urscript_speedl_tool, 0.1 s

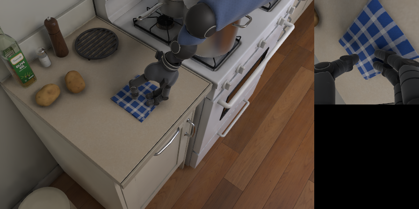R -48 823 588, -47 88 -5, 87 48 11, 32, tips 0 -28 176, 15 26 178, -15 26 178. Camera 1768, 0 83 56, 100 0 0

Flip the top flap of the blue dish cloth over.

speedl(in_tool([0.003, 0.009, 0.020, 0.00, 0.00, 0.00]), a=5)
rq_move(201)
set_thumb([0.000, 0.000, 0.000])
set_index([0.000, 0.000, 0.000])
set_middle([0.000, 0.000, 0.000])
